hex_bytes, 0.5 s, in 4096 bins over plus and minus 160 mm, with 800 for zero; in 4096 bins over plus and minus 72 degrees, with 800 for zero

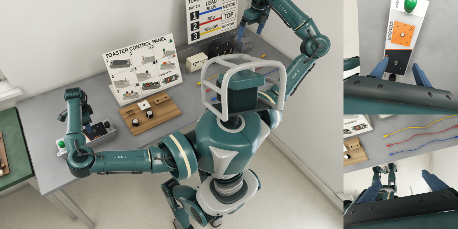R 376 585 936, 0 100 0, 86 0 51, 110. L -371 904 638, -1 100 1, -53 -1 85, 65. Base. Camera 1016, 3 78 62, 100 -4 0

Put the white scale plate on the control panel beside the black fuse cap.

8008008008008008000002248D680C80080080068E800800800
